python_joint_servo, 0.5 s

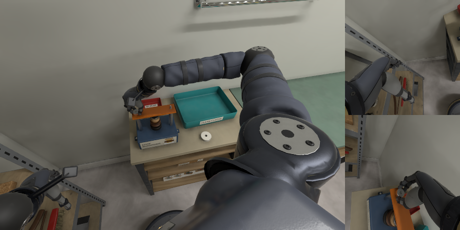R joints 77 64 -89 118 55 -55 45, 518 -222 217, 0 0 -100, 94 33 0, 19, tips 15 29 124, 24 63 126, 5 62 125, -10 42 56, -22 42 51. L joints 32 34 -49 136 18 -106 60, 420 120 201, 0 0 -100, -100 0 0, 96, tips 15 12 123, 21 -106 124, 4 -106 125, -13 -107 122, -28 -104 102. Torso joints 782. Base. Head -43 50. Camera 106 -52 689, 47 -44 -77, -68 -73 0
right.servo_j([1.352, 1.110, -1.546, 2.063, 0.959, -0.962, 0.782])
right.gripper.move(0.019)
right.move_thumb(0.015, 0.029, 0.124)
right.move_index(0.024, 0.063, 0.126)
right.move_middle(0.005, 0.062, 0.125)
right.move_ring(-0.010, 0.042, 0.056)
right.move_little(-0.022, 0.042, 0.051)
left.servo_j([0.556, 0.585, -0.856, 2.380, 0.307, -1.850, 1.048])
left.gripper.move(0.096)
left.move_thumb(0.015, 0.012, 0.123)
left.move_index(0.021, -0.106, 0.124)
left.move_middle(0.004, -0.106, 0.125)
left.move_ring(-0.013, -0.107, 0.122)
left.move_little(-0.028, -0.104, 0.102)
torso.move(0.782)
base.move(0.000, 0.000, 0.000)
head.move(-0.750, 0.876)

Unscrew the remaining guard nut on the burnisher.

right.servo_j([1.351, 1.110, -1.545, 2.064, 0.957, -0.964, 0.786])
right.gripper.move(0.034)
right.move_thumb(0.015, 0.020, 0.124)
right.move_index(0.024, 0.072, 0.125)
right.move_middle(0.005, 0.071, 0.125)
right.move_ring(-0.010, 0.041, 0.059)
right.move_little(-0.021, 0.041, 0.053)
